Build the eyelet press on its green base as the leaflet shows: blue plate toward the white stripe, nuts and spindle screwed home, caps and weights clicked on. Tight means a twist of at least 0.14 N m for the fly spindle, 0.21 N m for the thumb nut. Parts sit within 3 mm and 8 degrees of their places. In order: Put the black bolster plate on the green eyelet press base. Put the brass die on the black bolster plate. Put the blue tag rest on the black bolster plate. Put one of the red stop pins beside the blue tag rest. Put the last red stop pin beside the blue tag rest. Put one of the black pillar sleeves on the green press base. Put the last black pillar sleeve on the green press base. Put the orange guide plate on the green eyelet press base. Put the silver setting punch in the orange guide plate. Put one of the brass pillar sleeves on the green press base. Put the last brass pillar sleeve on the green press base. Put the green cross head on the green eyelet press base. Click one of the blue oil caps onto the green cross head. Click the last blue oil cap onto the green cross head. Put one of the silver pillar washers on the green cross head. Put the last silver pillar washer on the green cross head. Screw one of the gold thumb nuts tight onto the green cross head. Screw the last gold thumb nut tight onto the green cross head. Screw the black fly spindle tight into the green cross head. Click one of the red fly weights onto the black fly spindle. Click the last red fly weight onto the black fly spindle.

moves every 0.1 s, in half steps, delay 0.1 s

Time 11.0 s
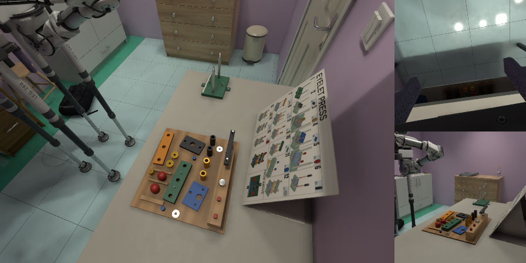C553 R359582363500600501526499596110e422545424

hold
B504499500
B514495500
B528491500
B542486499
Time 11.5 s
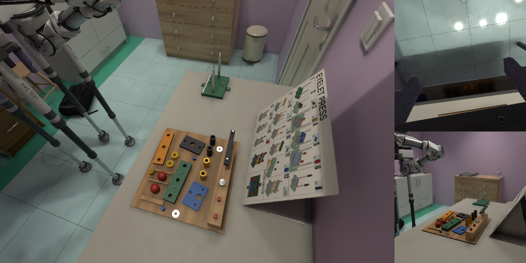C553 R361582362500600500526500596110e424545423

B552483499
B559481499
B561480499
B559481499
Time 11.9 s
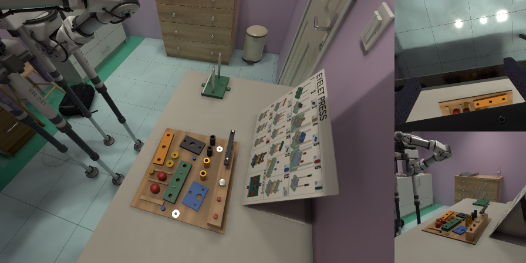C553 R380582349500600501527499596110e441545412

B553482499
B545485499
B533489500
B519494500
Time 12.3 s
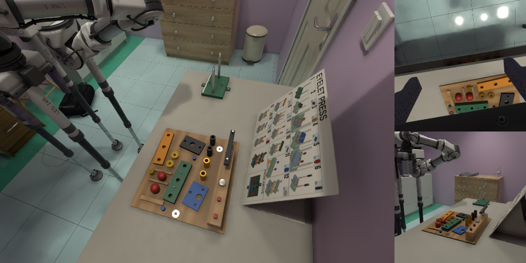C553 R399582336499600501527499596110e461545398

hold
hold
hold
hold
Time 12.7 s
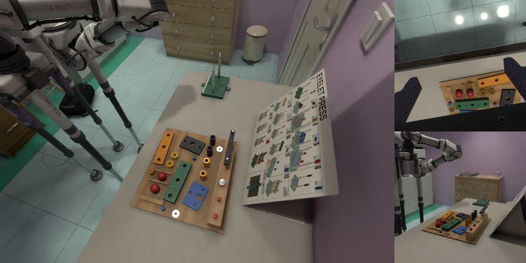C553 R401582335500600501527499596110e465545395

hold
hold
hold
R507506501500492500500
R517512502500484503500
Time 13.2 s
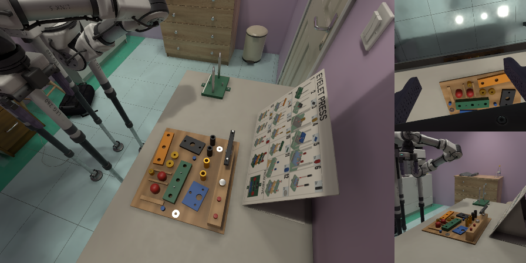C553 R401582335500600501527499596110e465545395

R533524506500468506500
R550536508500454508500
R564546510500438508500
R573552513499428510460
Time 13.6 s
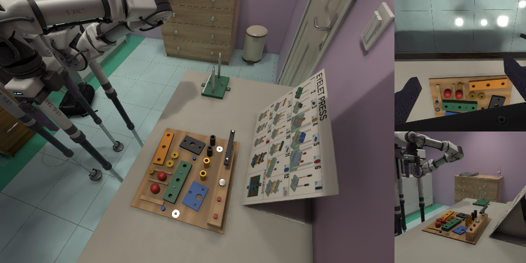C553 R407587336496600501506500600110e467548403

R577556514498424511460
R578556513495426512460
R578556513493426510500
R577556514492424509500
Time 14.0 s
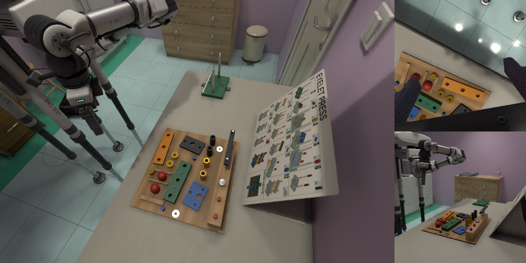C553 R423598338489599495456499590110e469554421

R577556514490424507472
R577556511492424506500
R577556511490424505500
R578556513489426503500
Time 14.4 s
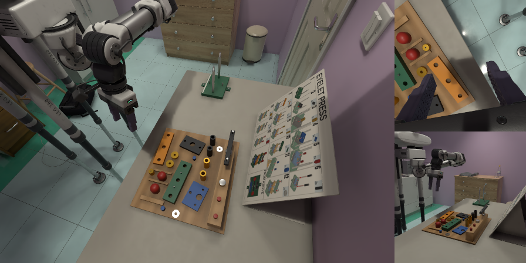C553 R439610341489598484415500553068e466559438

R577554514487426502500
R577554514487424502500
R577556511487424499500
R578556513487424496500
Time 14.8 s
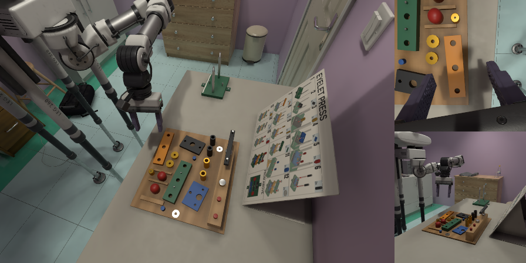C553 R454621343499596472400499502068e462562450

R578556513488424495500
R577554511488424495500
R577554511488424492500
R574554511490426490500
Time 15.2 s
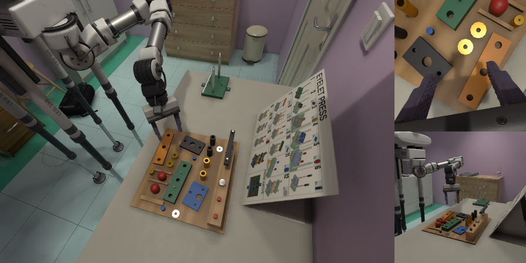C553 R470633346517594469413500450068e460564453

R565548509493436490500
R554540507496448493500
R534536504497466494500
R517530502498484496500
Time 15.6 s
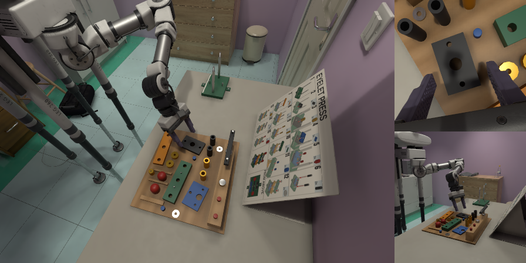C553 R484643348535591476445500417068e463569450

R506518503
R500506500500498500500
hold
hold
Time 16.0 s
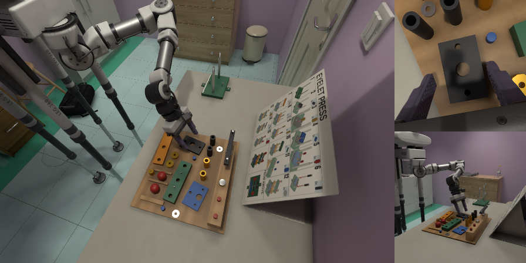C553 R486648348538590478451500413068e464572449

R499514499
R497528497
R497530497
R499522499
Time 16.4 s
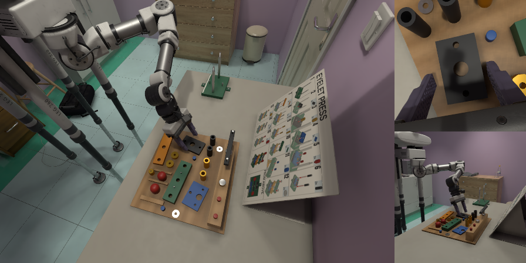C553 R486650348538590479451500413068e465574448

R500512500
hold
hold
R500500500501502501476
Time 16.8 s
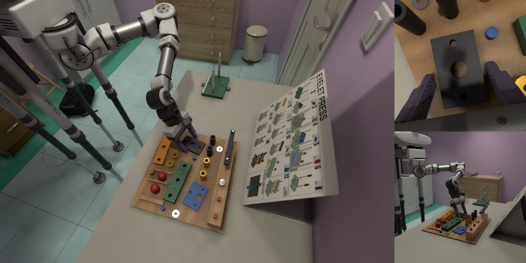C553 R486653348538590479451500413068e465576448

hold
R500500500500500500500
hold
hold
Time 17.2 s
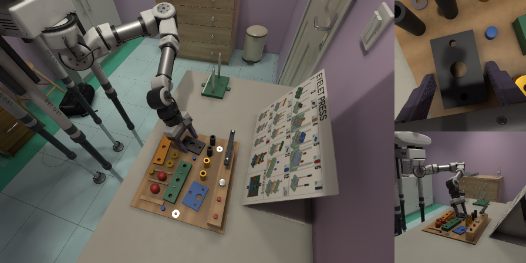C553 R486653348538590479451500413068e465576448

hold
hold
hold
R500482500
R501462501
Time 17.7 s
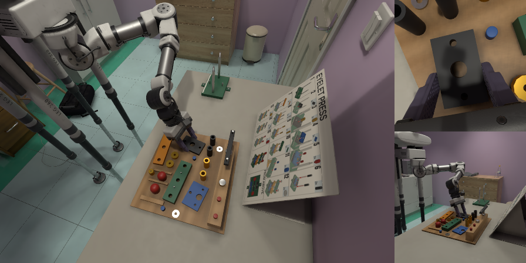C553 R486653348538590479451500413056e465576448

R502430504
R503408514
R513408542499498499500
R525424575500494500500
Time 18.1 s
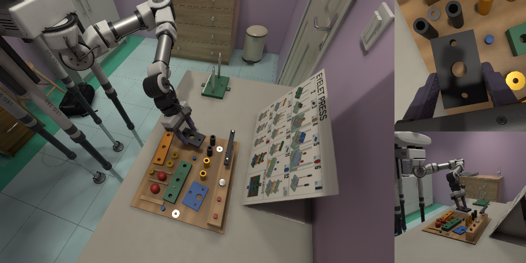C553 R486639350537590479451500413056e463569450

R535440601500494500500e431462586
R538444612500494500500
R538446615500492500500
R538448615501492499500
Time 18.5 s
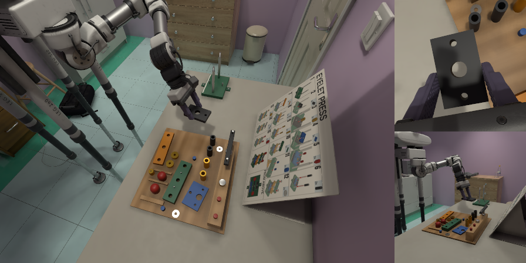C553 R493626370538590480455499411056e450561467

R540448616501492499500
R538448617500494497500
R538448617499494499500
R538450615500492500500
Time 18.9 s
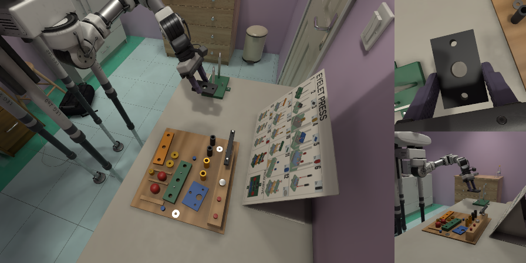C553 R501616394540590482459500409056e433559481

R541460617500492500500
R540472619501492499500
R538484620501492499500
R537494616501492499500
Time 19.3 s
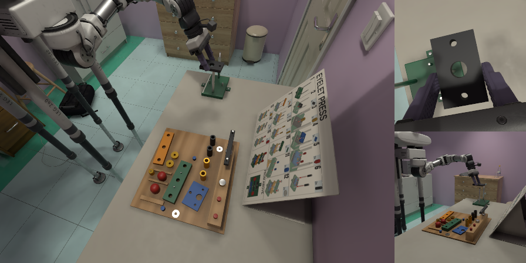C553 R509609418540590484464500407056e420560488

R532518595500494500500
R522544570
R513578536
R503604514
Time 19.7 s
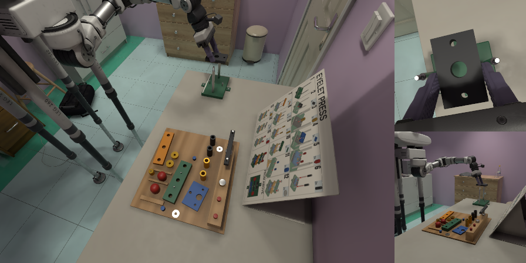C553 R515615436541590485467499406056e415566492

R500616500
R499612499
R499584499
R499552499
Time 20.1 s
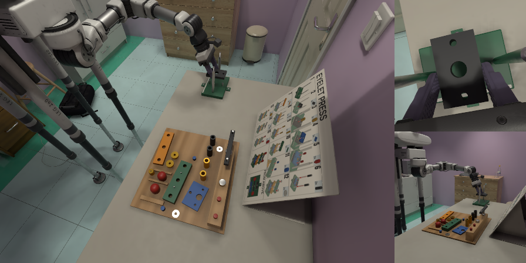C553 R516638437541590485467500406056e415577493

R499522499
hold
hold
hold
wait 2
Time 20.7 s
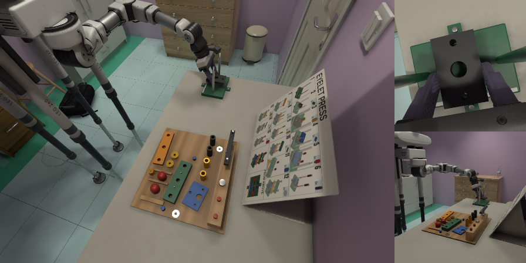C553 R516643436541590485467500406056e415580493

hold
R497496500
hold
R500496500500498497500
hold
R500498500500500500500
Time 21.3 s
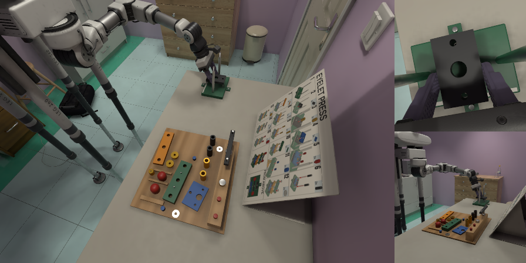C553 R516643436542590486468500405056e415580494

R499502499
R500504497
R500510497
R500512500
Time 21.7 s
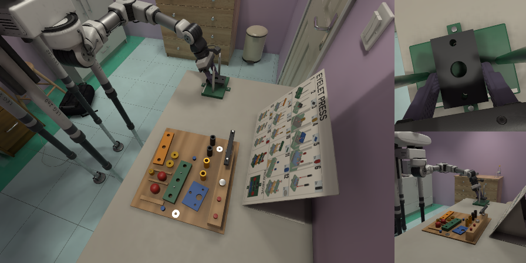C553 R516644436541590486467500405056e416581493

R500514500
R500514500
R500514500
R500514500
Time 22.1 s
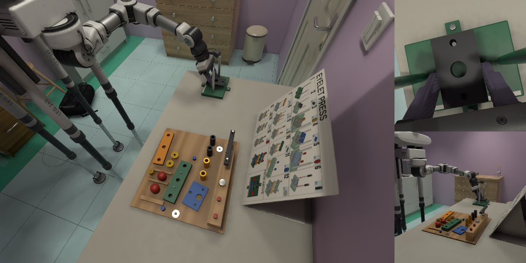C553 R516648436541590486467500405056e416582493

R500514500
R499512501
R499506501
hold
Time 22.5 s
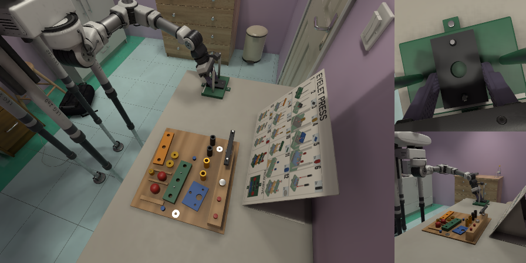C553 R516651436541590486467500405056e416584493

hold
R500500500500500500510
R500500500500500500508
hold
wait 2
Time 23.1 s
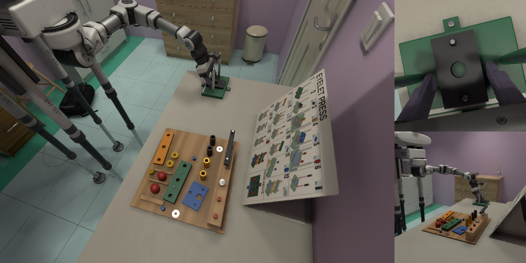C553 R516651436541590485467500405066e416584493

hold
hold
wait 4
R500484500
R500464500
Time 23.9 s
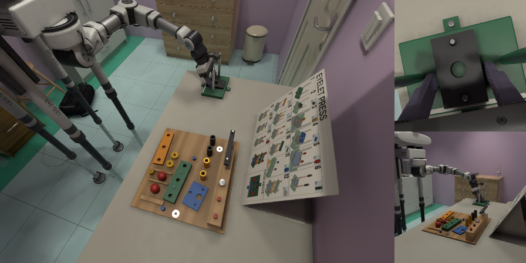C553 R516651436541590486467500405064e416584493

R500430500
R499402499
R499382499
R499378499
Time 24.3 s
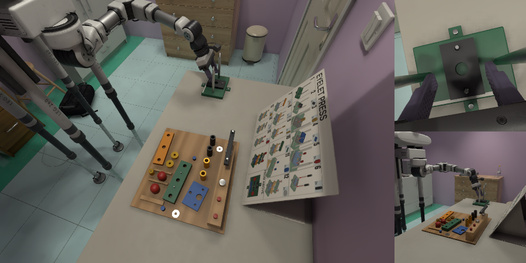C553 R516638436541590486468500405064e415577493

R497384492500498503500
R491400481500496503500
R479436458502494504500
R467472436502492507500
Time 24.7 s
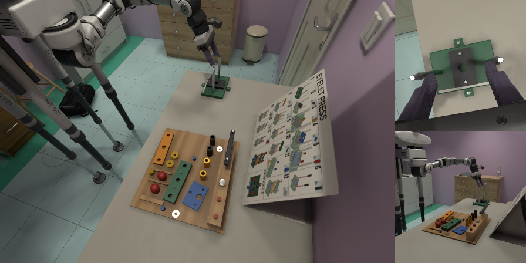C553 R515614434540590486469500405064e415565492

R453498413502488510500
R444512399503486511468
R441522393503486511500
R441526393502486513500
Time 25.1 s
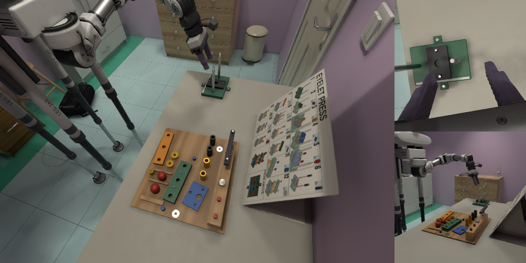C553 R506612418536593491476500403064e420557487

R441530393500486511500e569494455
R441532393500486511500e580522455
R442534395500486511500e583520446
R442534395500486511500
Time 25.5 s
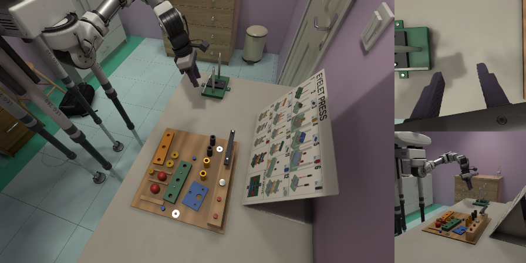C553 R493618396529596496486500401037e434555479

R441534393500486511500
R441532393499486513500
R442532395499486513500
R442532395499484513500
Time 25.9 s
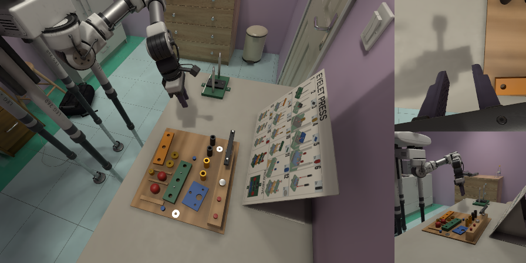C553 R481625375521598499497500400032e450554463

R442532395499484513500
R441532396499486513500
R440534395498486511500
R441532393498486511500
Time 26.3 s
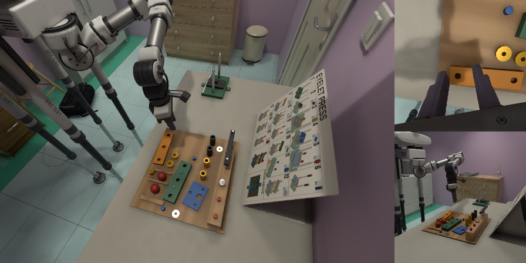C553 R469631353513599501508501400032e464556441

R441532393498486511500e537534387
R442532397498486511500
R447532404496486510500
R453530415497488509500
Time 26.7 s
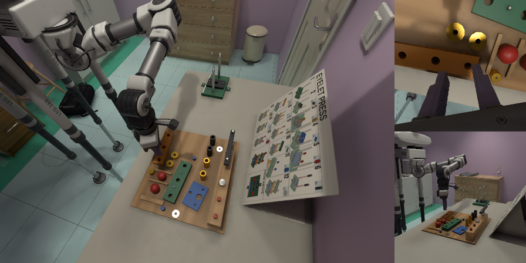C553 R457638332504600502518501402032e471562418

R468528443497494506500
R483528471497498503500
R496518493499498501500
R499506499
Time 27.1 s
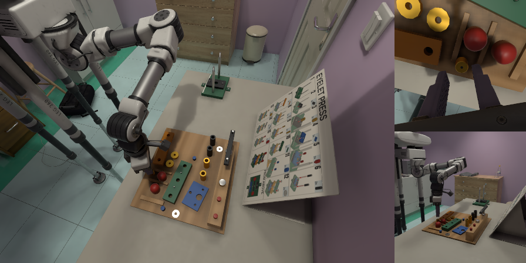C553 R450644319500600501523500403032e473566405

hold
hold
R500508500
R500516500
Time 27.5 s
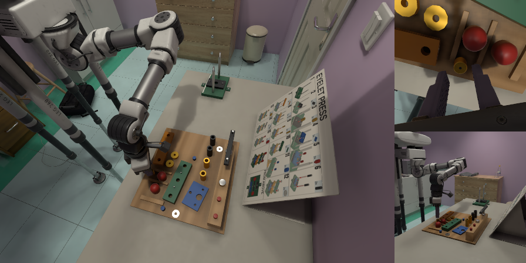C553 R450645319500600500524500403032e473567404

R500524500
R500526500
R500522500
R500514500
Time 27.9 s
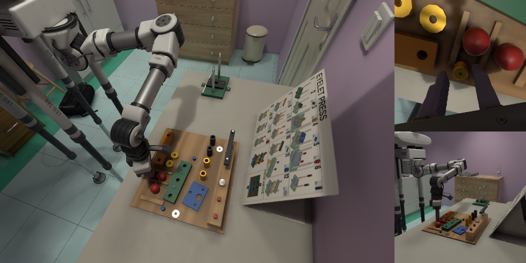C553 R450650319500600500524500403032e473569404

R500506500
hold
hold
R500500500500500500468
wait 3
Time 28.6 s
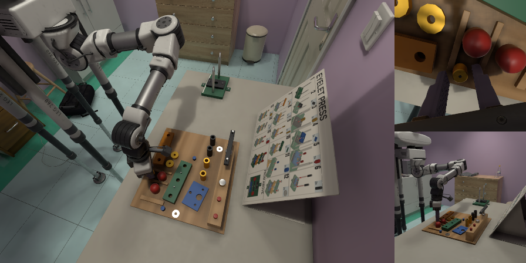C553 R450651319500600500524500403032e473570403

hold
hold
hold
hold
R501482501
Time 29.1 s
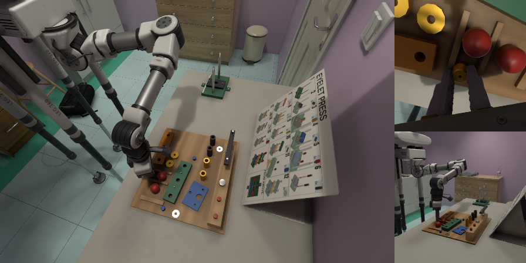C553 R450651319500600500524500403018e473570403

R503464506
R514444524
R527436547500498500500
R545442580500496500500
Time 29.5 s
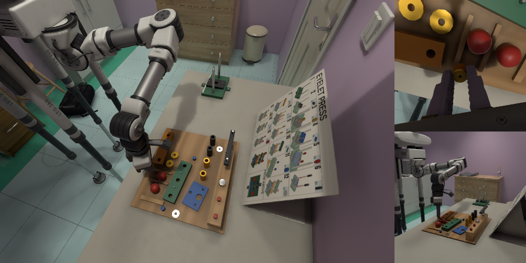C553 R451643322500600500524500403018e473566406

R558454603500494500500
R564462611500494500500
R564462611501494501500e468490620
R565462612501494501500
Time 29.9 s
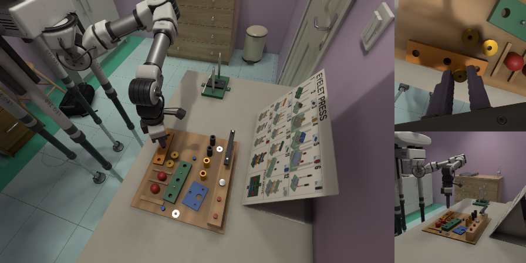C553 R463633342500600499528499404018e469560429

R564464614500494500500
R565462615501494499500
R565462612500494500500
R565462612501494501500
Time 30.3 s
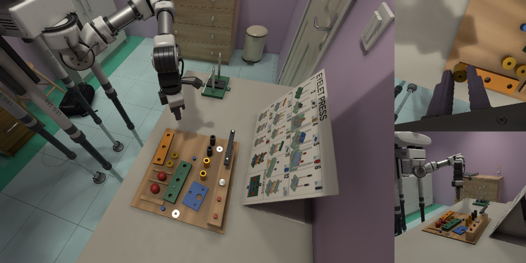C553 R476625365500600499532499405018e459558452

R564464611501494501500
R565462612501494499500
R565462612501494499500e451504556
R564462614500494500500
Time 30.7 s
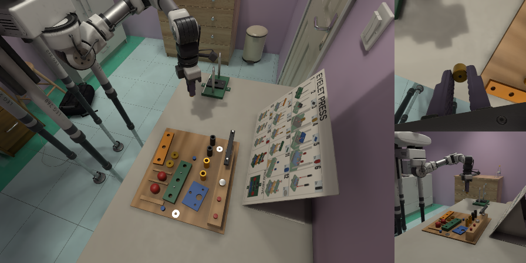C553 R490618388500600499536499407018e448557467

R562462612500494500500
R564464614500494500500
R564466611501494499500
R560480605501494499500
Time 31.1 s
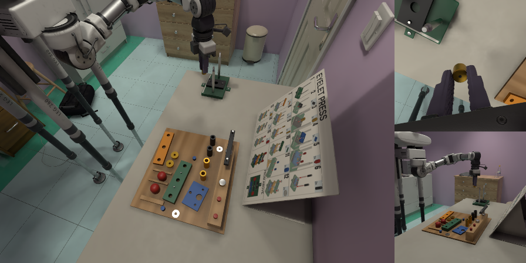C553 R503610412499600498540499408018e439558475

R556500596501494499500
R545540578
R535574560501496501500
R526600543
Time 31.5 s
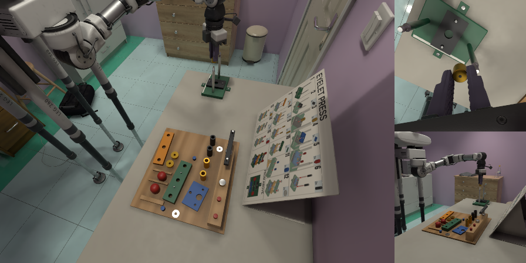C553 R514613430500600499543499410018e437560478

R518608530501498499500
R511604518
R505594510
R503574503
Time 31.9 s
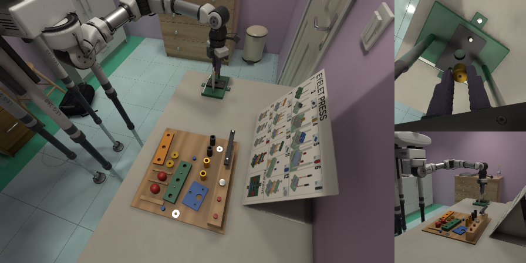C553 R517634436500600499544500410018e438570480

R500552500
R499526499
hold
hold
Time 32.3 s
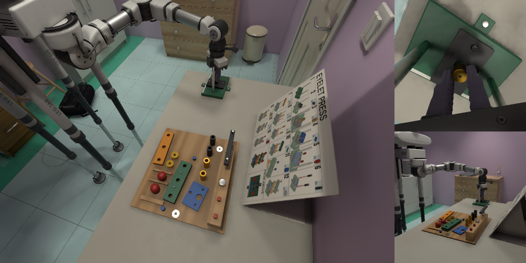C553 R517644436500600499544500410018e438576481

hold
R501504499
R501510499
R501516499
R500518500
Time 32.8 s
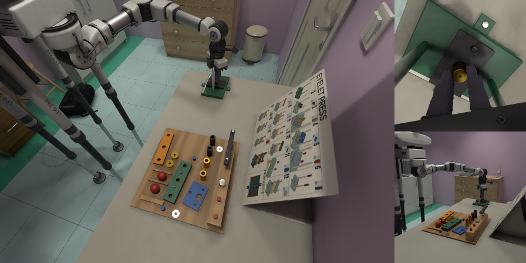C553 R517645436500600499544500410018e439576480

R500518500
R500516500
hold
hold
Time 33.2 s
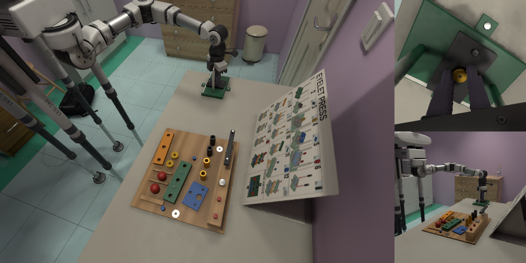C553 R517649436500600499544499410018e439578480

hold
hold
hold
R500502503
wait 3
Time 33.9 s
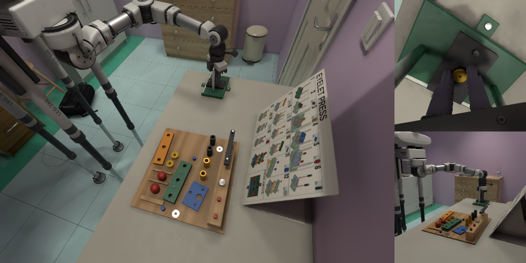C553 R517649436500600499544499410018e439578480

R500502500499500501510
hold
hold
hold
hold
